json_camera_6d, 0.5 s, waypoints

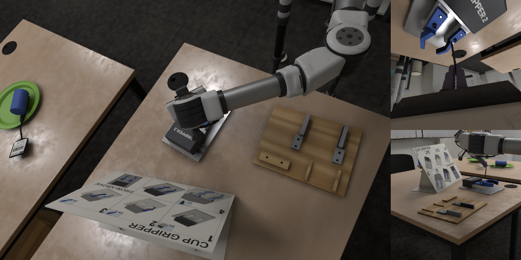R -26 -98 785, -7 -26 96, -89 45 6, 5. Camera 821, -21 -37 -90
{"arm": {"position": [-0.026, -0.098, 0.785], "rotation": [0.448, 0.855, 0.261, -0.892, 0.449, 0.060], "gripper": 0.005}}

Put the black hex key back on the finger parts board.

{"arm": {"position": [0.107, -0.040, 0.742], "rotation": [0.643, 0.719, -0.263, -0.755, 0.653, -0.058], "gripper": 0.000}}
